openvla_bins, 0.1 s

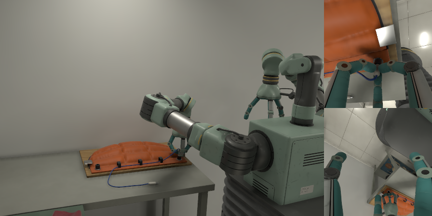R 415 49 1292, -3 97 24, -92 7 -39, 142, tips 0 -82 147, 71 41 147, -71 41 147. L 81 213 1473, -10 97 20, 81 -4 58, 7, tips 0 10 130, 11 -7 130, -10 -7 130. Base. Camera 607, 3 -97 -24

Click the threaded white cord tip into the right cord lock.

128 128 128 128 128 128 255 128 128 128 128 128 128 128 128 128 128 128 128 128 128 128 23 128 128 128 128 128 128 128 128 128 128 128 128
